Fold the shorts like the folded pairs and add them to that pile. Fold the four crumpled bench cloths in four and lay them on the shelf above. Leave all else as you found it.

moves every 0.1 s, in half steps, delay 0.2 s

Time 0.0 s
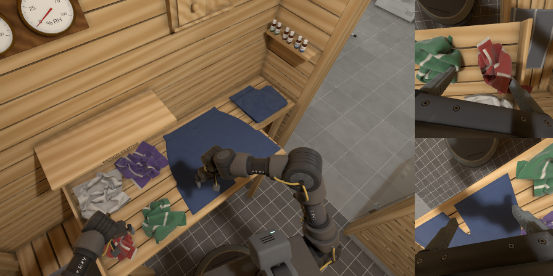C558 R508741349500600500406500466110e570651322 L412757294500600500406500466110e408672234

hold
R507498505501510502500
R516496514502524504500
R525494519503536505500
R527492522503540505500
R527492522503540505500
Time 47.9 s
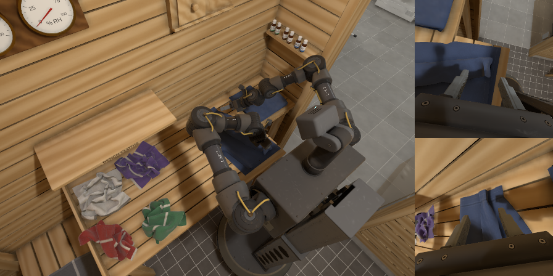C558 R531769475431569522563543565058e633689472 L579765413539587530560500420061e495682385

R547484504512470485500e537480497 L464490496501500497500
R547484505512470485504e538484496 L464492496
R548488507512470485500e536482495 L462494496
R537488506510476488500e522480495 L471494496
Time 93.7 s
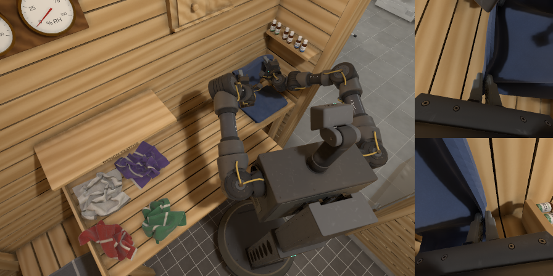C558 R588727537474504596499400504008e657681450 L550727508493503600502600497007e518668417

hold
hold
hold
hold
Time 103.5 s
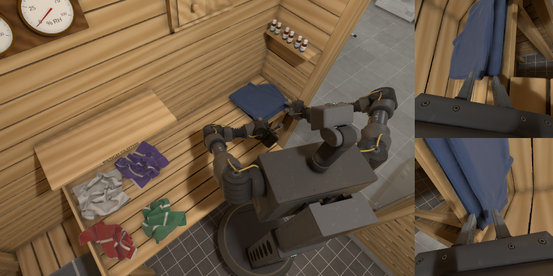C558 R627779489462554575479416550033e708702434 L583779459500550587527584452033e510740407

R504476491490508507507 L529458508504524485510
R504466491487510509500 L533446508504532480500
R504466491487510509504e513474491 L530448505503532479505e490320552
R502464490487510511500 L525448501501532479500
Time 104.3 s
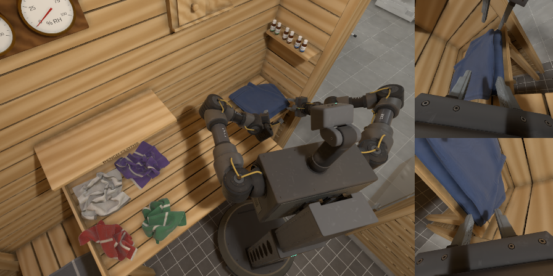C558 R628770487464559572492421561044e711695432 L591765460534544583528580447050e509698419

R494472496484520513503 L501464493474492484503
R492472497485522514500 L500466491470486486500
R492472497485524514503 L499466489470484486500
R491472496485524514500 L496466488470482486500
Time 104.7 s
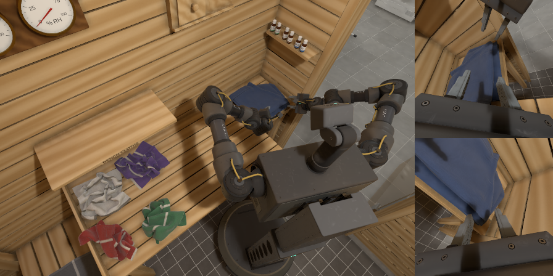C558 R627764486466564569506428569044e709688433 L593757459542547577535570438053e506688418

R488470495485524514500 L495466489470482484504
R487470496483522515500 L494466487470482484500
R487470496483522515500 L493470486470482486500
R487472496485524514500 L495472485469482487500
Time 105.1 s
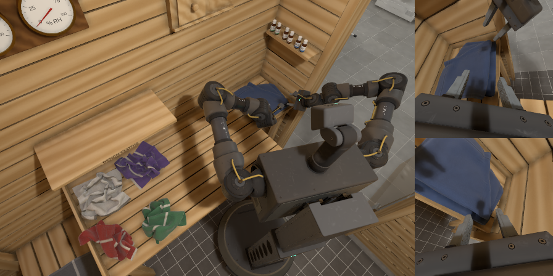C558 R626759485471568568524437574047e704681436 L592750457539558571548552430057e507680418

R487474493485524514503 L496476487468484485503
R487476493486522516500 L494480487470484484500
R486478494486522516500e475468504 L489486487470482486500
R486478494488524515500 L487492487473478491500
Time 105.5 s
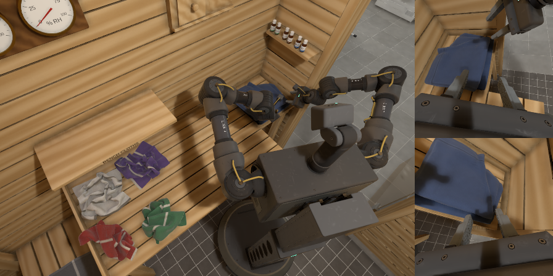C558 R623753484474572565542448575047e698674438 L591745454538569562561532427060e507673416

R486476494488524513500 L484492486478472496500
R487476493489524514500 L479494484480470501500
R487476493491524513503 L475494481480470501500
R487476491491524513500 L471496479479468502500
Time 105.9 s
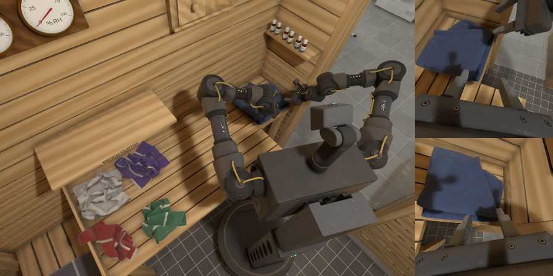C558 R620749483476575562558460571050e693668438 L588742451534577554574514434060e506669415

R484476490491524513500 L469496478479468502500
R482478491489524514500 L465498475480468501500
R485478492491524513503 L463498471481468503500
R485480492491524513500 L461498468479468504500e504470489
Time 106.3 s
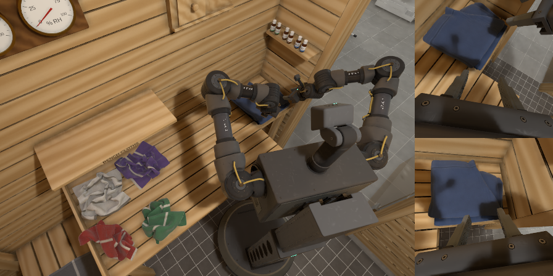C558 R618744481479576561573471562053e688663439 L583741447522584549586506449060e510663414

R485482492491524513500 L459496467479470502500e499464485
R485482492491524513500 L455498464480470501500e492466484
R484484490490524512500 L454498463480468501500e487468484
R484486490490524512500 L452500462479468502500e487472484
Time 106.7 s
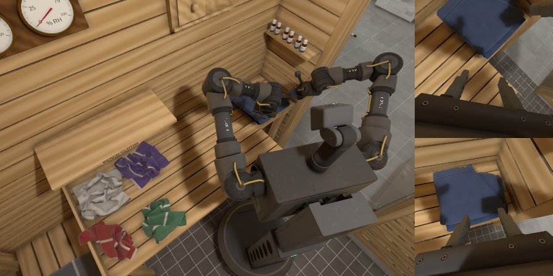C558 R615740480481578559584482551056e683659439 L575741441512591540595502469060e510657412

R484486490491524513503 L451500460479468502500e484472481
R486488489491524513500 L450500458480470501500e476478483
R487492488491522513500 L453500459480472501500
R491496491494516510500 L467500474487480502500
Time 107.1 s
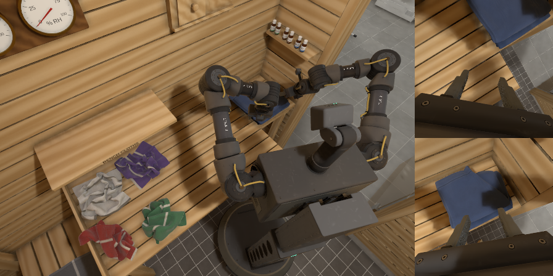C558 R612737478484581557593493536056e678656439 L566741434503596529599500490060e508652409

L486500489
R500500500
hold
hold
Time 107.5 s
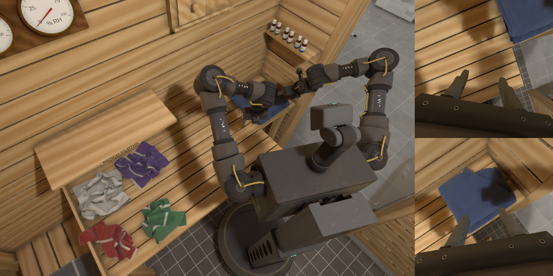C558 R610736476485582555597500526059e676654439 L559741428499598521600500504060e504650407

hold
hold
hold
hold
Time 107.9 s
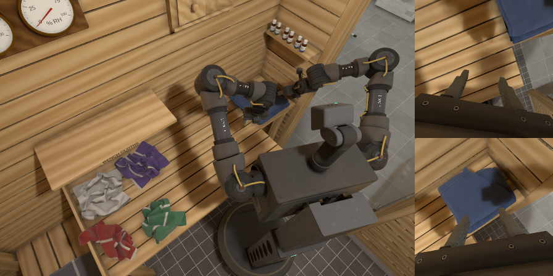C558 R610736477485582555597500526059e676654439 L559741429499598521600500504060e504650407

B500500495
B500500485
B500500473
B500500462
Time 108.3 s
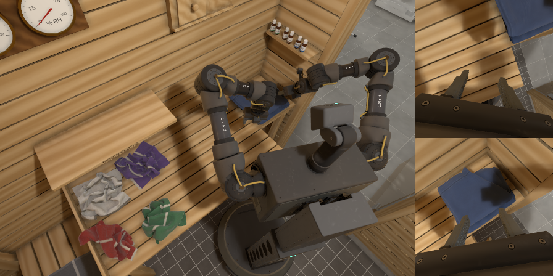C558 R611736476485582556597500525059e676654439 L560741429499598521600500503060e504650407

R504500500 L504500500 B500500453
R504500500 B500500445
L502500499 B500500437
B500500431
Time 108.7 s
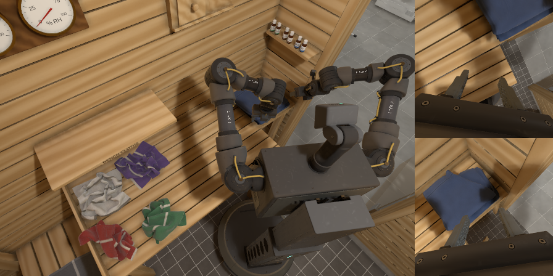C558 R630736473492582557599500513059e688654430 L573741432502598521600500491060e514650417

R501500497 B500500426
R504500498 L504498498 B500500423
B500500421
B500500421
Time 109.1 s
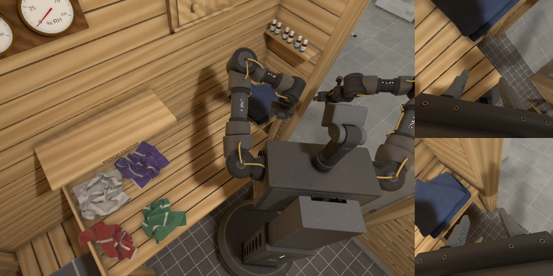C558 R661736463504582557600500492059e708654409 L597741435506598520595500470060e534650431

R499498498 B500500421
B500500424
B500500429
B500500434
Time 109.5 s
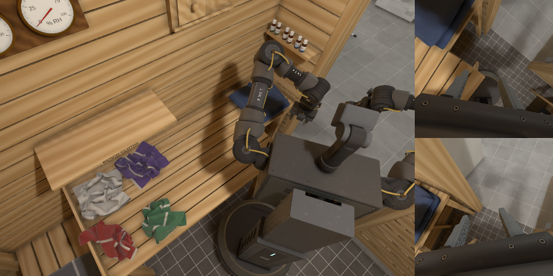C558 R692736443518582555595500469059e725655379 L623741431511598518586500448060e562650443

L498500501 B500500441
R496500502 B500500449
B500500458
B500500469
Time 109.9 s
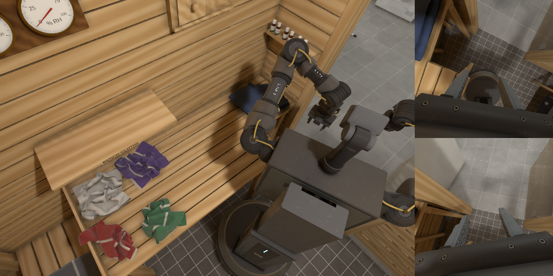C558 R713736422528582550587500451059e733654352 L643741424514598516574500433060e586650447

L496500502 B500500479
R496498502 B500500490
R497498504 L496500502 B495500498
B485500501
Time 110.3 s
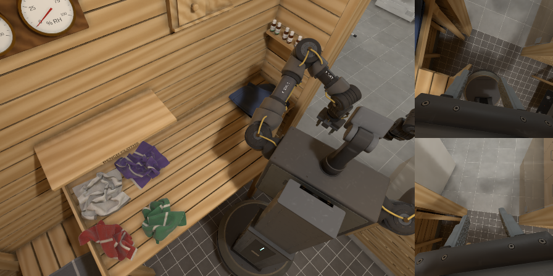C558 R721736412532582548583500444059e735655338 L651741419515598515568500427060e599650447

B472500501
B459500500
B449500500
B442500500
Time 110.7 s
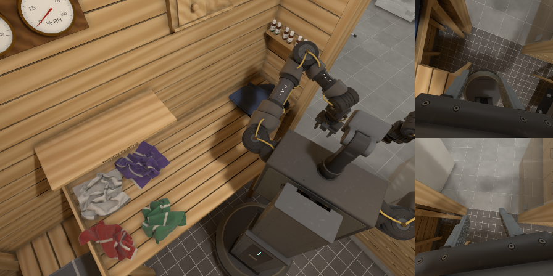C558 R716737407532582547583500444059e732654333 L647742414515598514568500427060e595650442

B439500500
B438500500
B440500500
B445500500
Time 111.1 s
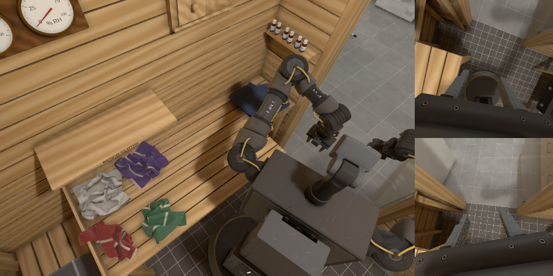C558 R701736385532582548583500444059e717654314 L631741392515598514568500427060e581650423

B454500499
B465500499
L503504505498500501500 B478500500
R504506507 B491500501
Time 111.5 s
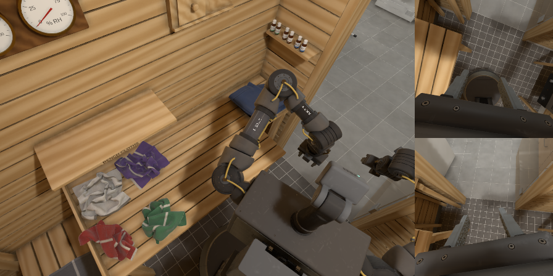C558 R687735366533582548583500444059e703654294 L617740373516598515568500427060e567650404

B499500504
B501500510
L501500502 B500500518
B500500525
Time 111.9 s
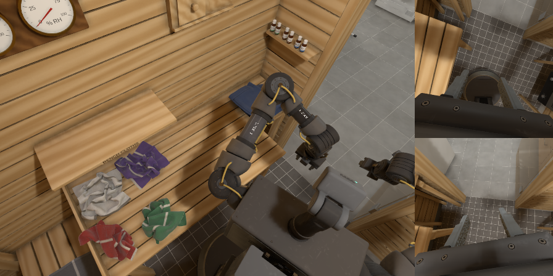C558 R685736365532582548583500444059e700654290 L615741372515598514568500427060e563650399

B500500532
R496500502 B500500539
L499502503 B500500544
R499500503 B500500550
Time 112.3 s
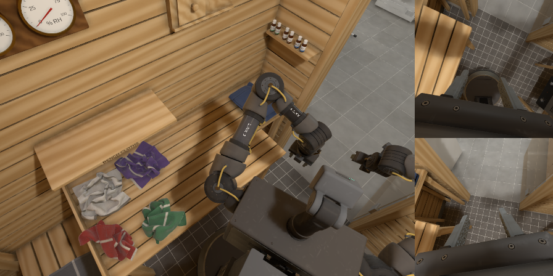C558 R677736375528582550587500451059e698654300 L607741375514598515574500433060e554650399

B500500556
L497498499 B500500562
B500500566
R498500501 B500500571
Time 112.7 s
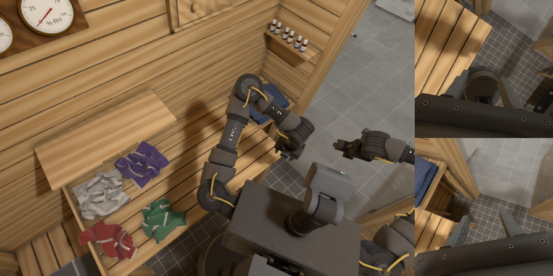C558 R660736392520582554594500465059e693654321 L591741382511598517584500445060e536650397

L498500501 B500500575
B500500578
R497500499500498500500 B500500581
B500500583
